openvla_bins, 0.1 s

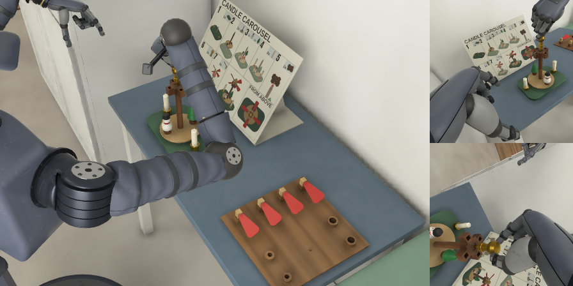R -110 -214 1365, 32 41 85, -70 -50 51, 10, tips 16 27 124, 16 59 126, 6 45 63, -10 43 56, -22 41 51. L -380 -311 1451, 28 87 40, -93 34 -9, 59, tips 15 3 125, 15 -97 125, 6 -44 74, -10 -40 66, -22 -39 60. Base. Camera 1838, -1 -71 -71

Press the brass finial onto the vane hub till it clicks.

128 130 130 128 128 128 0 128 128 128 128 128 128 128 128 128 128 128 128 128 128 128 128 128 128 128 128 128 156 128 128 128 128 128 128 128 128 128 128 128 128 128 128 128 128 128 128
